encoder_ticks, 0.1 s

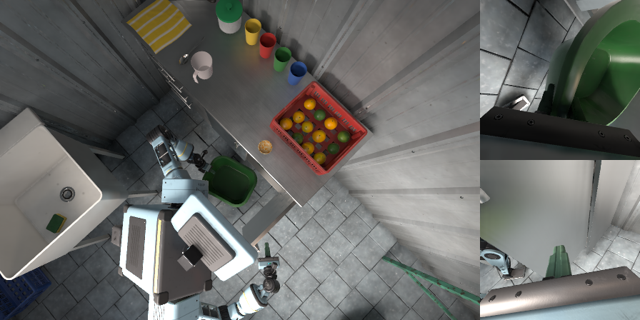R joints 78 31 -44 95 -84 67 -61, 540 -46 575, -7 86 -50, 100 8 -1, 0. L joints -24 55 -5 109 -46 -1 -13, 190 385 331, 48 -31 -82, 74 -36 57, 23. Torso joints 143. Camera 381 241 2016, 0 13 -99, 100 2 0
2934,2400,1552,3127,1091,2807,1359,0,1775,2675,1989,3287,1521,2042,1902,23,143

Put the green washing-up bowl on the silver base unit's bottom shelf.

2932,2402,1552,3128,1092,2806,1358,0,1915,2772,1771,3343,1442,1811,2155,0,144
